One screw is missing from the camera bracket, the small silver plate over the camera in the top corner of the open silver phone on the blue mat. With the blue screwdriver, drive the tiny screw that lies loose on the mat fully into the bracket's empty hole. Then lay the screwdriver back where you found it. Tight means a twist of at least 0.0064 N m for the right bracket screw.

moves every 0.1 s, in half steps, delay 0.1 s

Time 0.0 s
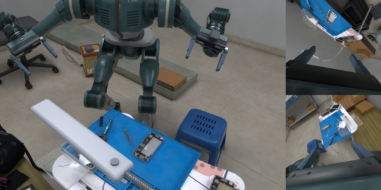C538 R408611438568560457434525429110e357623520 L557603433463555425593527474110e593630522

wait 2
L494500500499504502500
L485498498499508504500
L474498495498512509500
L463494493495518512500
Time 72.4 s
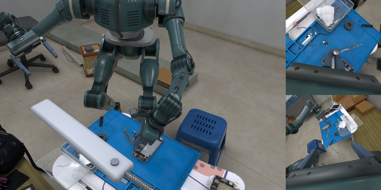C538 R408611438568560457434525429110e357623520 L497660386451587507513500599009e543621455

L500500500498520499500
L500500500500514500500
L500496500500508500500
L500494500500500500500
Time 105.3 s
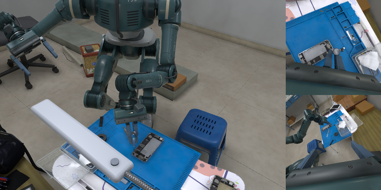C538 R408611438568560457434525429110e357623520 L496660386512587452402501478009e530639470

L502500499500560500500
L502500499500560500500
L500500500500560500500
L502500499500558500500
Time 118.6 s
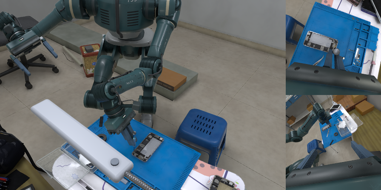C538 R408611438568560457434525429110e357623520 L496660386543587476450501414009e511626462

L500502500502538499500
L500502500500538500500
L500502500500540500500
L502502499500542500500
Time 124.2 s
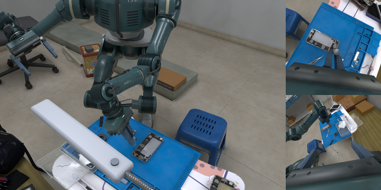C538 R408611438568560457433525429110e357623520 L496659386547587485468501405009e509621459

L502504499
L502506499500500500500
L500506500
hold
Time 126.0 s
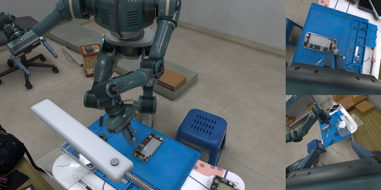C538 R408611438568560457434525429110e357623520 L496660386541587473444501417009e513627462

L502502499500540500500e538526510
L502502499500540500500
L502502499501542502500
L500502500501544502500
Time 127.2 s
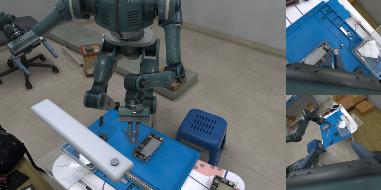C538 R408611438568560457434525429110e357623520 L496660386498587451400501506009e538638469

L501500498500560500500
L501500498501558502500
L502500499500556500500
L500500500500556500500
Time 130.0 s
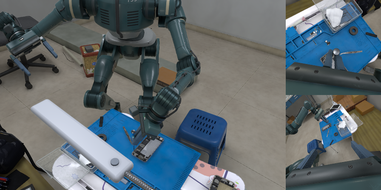C538 R408611438568560457434525429110e357623520 L496658386453587489480501598009e551623458

L498500501501394502500
L498500501502392499500
L498500501502390499500
L498500501500390500500
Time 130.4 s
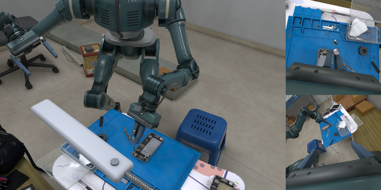C538 R408611438568560457434525429110e357623520 L496658386473587460418501557009e553633467

L499500502500390500500
L501500502500392500500
L500500500500392500500
L500500500499390498500
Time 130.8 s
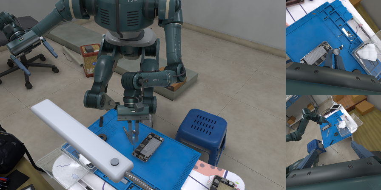C538 R408611438568560457434525429110e357623520 L496658386509587452401501483009e539636467

L500500500499392498500
L500500500499398498500
L500502500500410500500
L500502500500426500500
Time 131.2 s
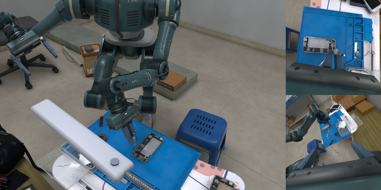C538 R408611438568560457433525429110e357623520 L496658386540587471439502420009e518629463

L502502499498446501500
L499502498498462501500
L499504498500480500500
L499504498
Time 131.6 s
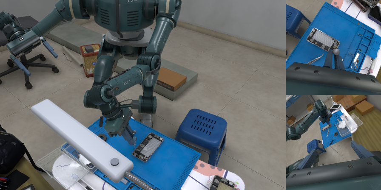C538 R408611438568560457433525429110e357623520 L496659386547587486470501405009e509619458

L502506499
L500506500
L500504500500500500500
L500502500
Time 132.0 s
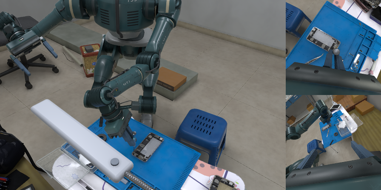C538 R408611438568560457434525429110e357623520 L496660386548587488473501404009e508618458

hold
hold
L500502500500504500500
L500502500500508500500
L501502502500512500500
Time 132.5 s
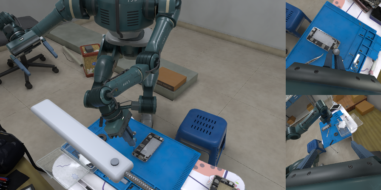C538 R408611438568560457434525429110e357623520 L496660386548587487473501404009e508618458

L502502501500516500500
L502502501500522500500
L500502500500526500500
L500502500500530500500
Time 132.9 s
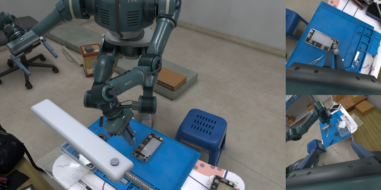C538 R408611438568560457434525429110e357623520 L496660386546587481461501408009e510622460

L500502500500532500500
L500502500500534500500
L500502500502536499500e536524509
L502502499502538499500
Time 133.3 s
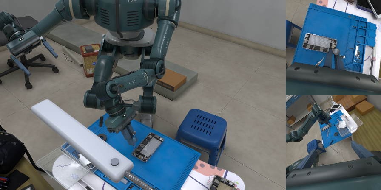C538 R408611438568560457434525429110e357623520 L496660386542587473444501417009e515628463

L502502499501540502500
L500502500501542502500
L500502500500544500500
L500502500500546500500
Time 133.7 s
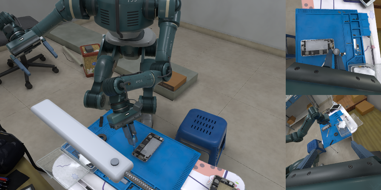C538 R408611438568560457434525429110e357623520 L496660386531587461421501439009e523633465

L502502499500548500500
L502500499500552500500
L502500499502554499500
L500500500502558499500
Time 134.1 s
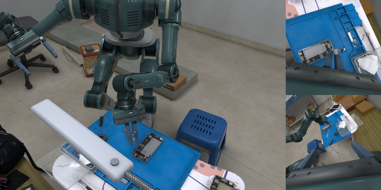C538 R408611438568560457434525429110e357623520 L496660386516587453405501470009e532637467

L499500498500560500500
L501500498500562500500
L502500499500562500500
L500500500501562502500
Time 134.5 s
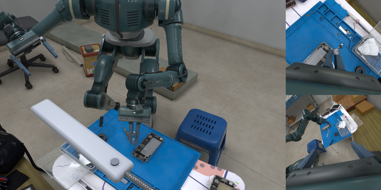C538 R408611438568560457434525429110e357623520 L496660386498587451400501506009e542637469

L500500500501558502500
L501500498500556500500
L502500499498554501500
L500500500498552501500
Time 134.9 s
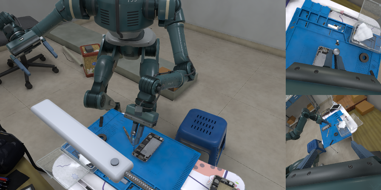C538 R408611438568560457434525429110e357623520 L496660386475587458415501552009e550635468

L500500500500552500500
L499500498500552500500
L502500499500550500500
L500500500500550500500
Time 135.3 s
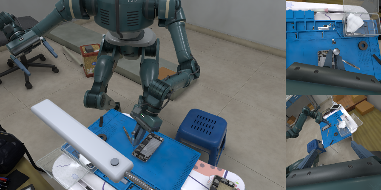C538 R408611438568560457434525429110e357623520 L496660386461587470440500580009e553631466

L500500500500550500500
L500500500500550500500
L500500500499550498500
L500500500498548499500
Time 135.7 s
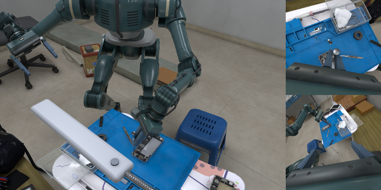C538 R408611438568560457434525429110e357623520 L496660386453587486472500596009e552626461

L500500500498546501500
L500500500500542500500
L500500500500538500500
L500500500500530500500
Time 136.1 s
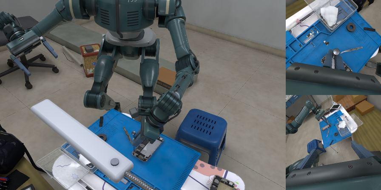C538 R408611438568560457434525429110e357623520 L496660386451587502505500600009e548620455

L500500500500524500500
L499500498499518498500
L500500500499514498500
L500496500500508500500
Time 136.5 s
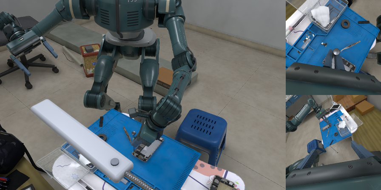C538 R408611438568560457434525429110e357623520 L496660386452587511522500598009e544615452

L502494499500500500500
L500490500500484500500
L500492500500464500500
L500496500500442500500
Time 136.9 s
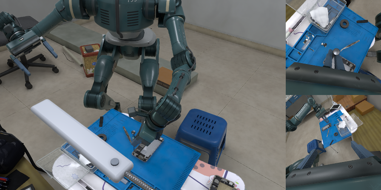C538 R408611438568560457434525429110e357623520 L496659386452587511523500597009e544615452

L500498500500424500500
L498500501500408500500
L498500501501396502500
L498500501501392502500
